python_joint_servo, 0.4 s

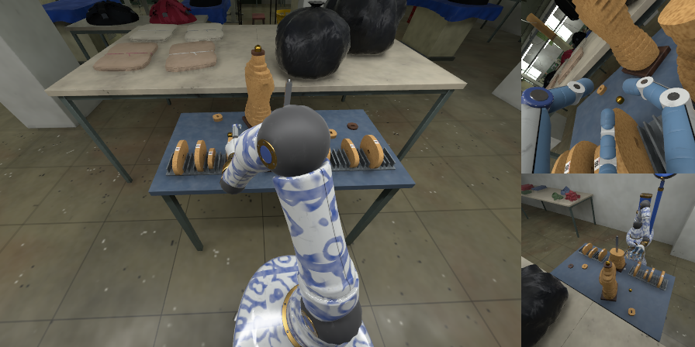R joints -24 25 6 126 43 -64 143, 625 139 185, 98 -15 -9, -12 -25 -96, 39, tips 0 -27 147, 23 14 147, -24 14 147. Torso joints 342. Base. Head -7 49. Camera 18 142 644, 66 -8 -75, -12 -99 0
arm.servo_j([-0.413, 0.435, 0.105, 2.200, 0.751, -1.118, 2.499])
arm.gripper.move(0.039)
arm.move_thumb(0.000, -0.027, 0.147)
arm.move_index(0.023, 0.014, 0.147)
arm.move_middle(-0.024, 0.014, 0.147)
torso.move(0.342)
base.move(0.000, 0.000, 0.000)
head.move(-0.121, 0.849)

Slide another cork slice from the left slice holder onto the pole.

arm.servo_j([-0.312, 0.444, 0.117, 2.051, 0.353, -0.669, 2.425])
head.move(-0.119, 0.850)
